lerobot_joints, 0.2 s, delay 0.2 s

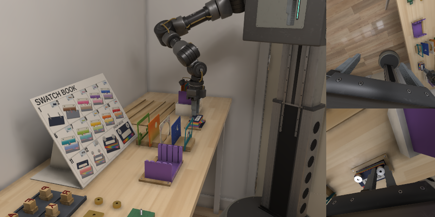R joints 60 42 -103 119 -70 -35 51, 330 -263 51, 0 0 -100, -93 -38 0, 22. L joints 135 32 -133 90 -75 37 138, 551 349 480, 0 0 -100, 0 -100 0, 110. Torso joints 897. Base. Camera 1280 706 494, -59 -75 -30, -79 62 0
{"right_j1.pos": 60.1, "right_j2.pos": 42.0, "right_j3.pos": -103.2, "right_j4.pos": 118.5, "right_j5.pos": -69.8, "right_j6.pos": -35.0, "right_j7.pos": 50.6, "right_grip.pos": 20, "left_j1.pos": 134.6, "left_j2.pos": 32.4, "left_j3.pos": -133.3, "left_j4.pos": 89.6, "left_j5.pos": -74.9, "left_j6.pos": 36.6, "left_j7.pos": 137.7, "left_grip.pos": 100, "t1.pos": 897.4, "forward.pos": 0.0, "left.pos": 0.0, "turn_left.pos": 0.0}

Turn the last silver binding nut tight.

{"right_j1.pos": 59.6, "right_j2.pos": 42.1, "right_j3.pos": -102.2, "right_j4.pos": 118.3, "right_j5.pos": -70.5, "right_j6.pos": -34.9, "right_j7.pos": 62.9, "right_grip.pos": 34, "left_j1.pos": 134.7, "left_j2.pos": 32.3, "left_j3.pos": -133.2, "left_j4.pos": 89.6, "left_j5.pos": -74.9, "left_j6.pos": 36.6, "left_j7.pos": 137.8, "left_grip.pos": 100, "t1.pos": 897.4, "forward.pos": -0.2, "left.pos": 0.0, "turn_left.pos": 0.0}
